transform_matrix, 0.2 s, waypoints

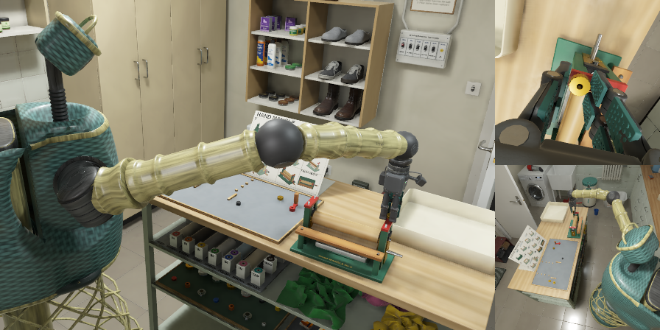R 928 -481 192, 0 -1 -100, -87 -50 1, 27. Base. Camera -105 -1324 908, 46 78 -41, 87 -49 4
matrix: 0.499 -0.866 -0.005 0.928 -0.866 -0.499 -0.010 -0.481 0.007 0.009 -1.000 0.192; gripper: 0.027
base: 0.000 0.000 0.000

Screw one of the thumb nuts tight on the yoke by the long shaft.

matrix: 0.500 -0.866 -0.005 0.918 -0.866 -0.500 -0.006 -0.467 0.003 0.007 -1.000 0.193
base: 0.000 0.000 0.001
